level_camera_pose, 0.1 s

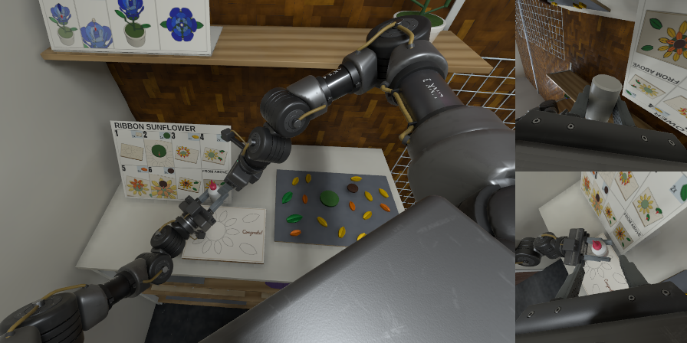R -83 524 385, -51 84 17, 37 4 93, 64. L -122 617 412, 65 -14 74, -75 0 66, 36. Base. Head -29 51. Camera 776, 0 78 63, 100 0 0
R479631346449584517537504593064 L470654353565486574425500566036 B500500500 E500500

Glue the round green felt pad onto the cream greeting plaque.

R493637345454587516547508588089 L466654349565486574425500566027 E501500
